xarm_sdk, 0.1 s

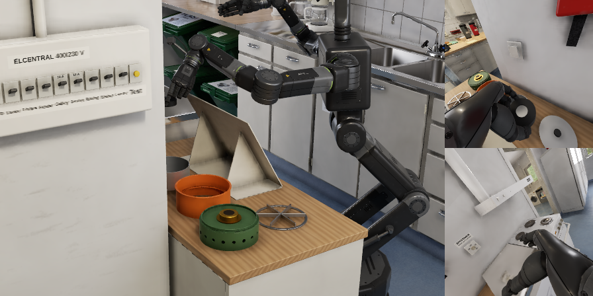R 450 -348 1263, 60 73 -33, 78 -62 5, 96, tips 15 -12 123, 21 106 124, 4 106 125, -13 107 122, -28 104 102. L 658 313 1069, 45 -2 -89, -5 -100 0, 40, tips 15 -9 124, 15 -83 125, 6 -45 62, -10 -43 56, -22 -42 51. Base. Camera 415 2568 1782, 2 -93 -37, -100 -3 1
right.set_servo_cartesian([450.5, -347.7, 1262.9, 171.5, -70.4, 59.6])
right.set_gripper_position(850)
right.move_thumb(14.9, -12.0, 123.1)
right.move_index(21.1, 105.6, 124.2)
right.move_middle(3.9, 106.3, 125.3)
right.move_ring(-12.5, 106.7, 121.6)
right.move_little(-28.1, 104.4, 102.2)
left.set_servo_cartesian([657.5, 312.7, 1069.1, 179.9, -27.0, -3.0])
left.set_gripper_position(350)
left.move_thumb(14.9, -9.4, 124.3)
left.move_index(15.0, -83.1, 125.3)
left.move_middle(6.4, -44.8, 62.5)
left.move_ring(-10.1, -43.3, 55.8)
left.move_little(-22.0, -41.8, 51.1)
base.move(0.0, 0.0, 0.0)

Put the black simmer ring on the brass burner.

right.set_servo_cartesian([450.7, -347.5, 1262.4, 171.3, -70.4, 59.8])
left.set_servo_cartesian([633.3, 367.2, 1058.1, 180.0, -27.0, -3.5])
left.set_gripper_position(213)
left.move_thumb(15.2, -22.9, 123.4)
left.move_index(16.0, -69.4, 124.4)
left.move_middle(6.5, -44.9, 62.4)
left.move_ring(-10.2, -43.6, 55.6)
left.move_little(-21.6, -41.9, 51.3)
base.move(0.1, -0.1, 0.0)
